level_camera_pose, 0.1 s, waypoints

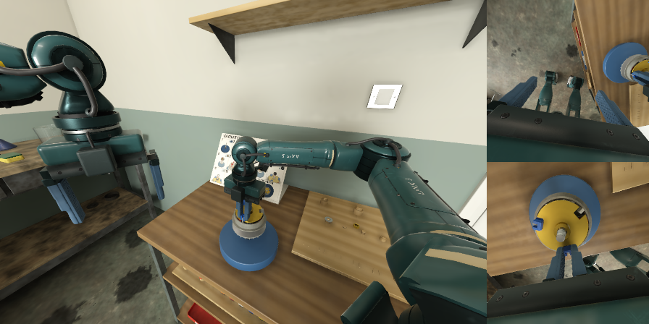R 1 355 384, -1 100 -1, 86 1 -50, 13. L -214 185 231, 0 100 0, 87 0 50, 110. Base. Head -30 25. Camera 517, 0 42 91, 100 0 0
R500589346499600499586501450013 L447546308500600500587500550110 B500500500 E500500

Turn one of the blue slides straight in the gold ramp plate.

R500588346498600499586501450008 L446546308
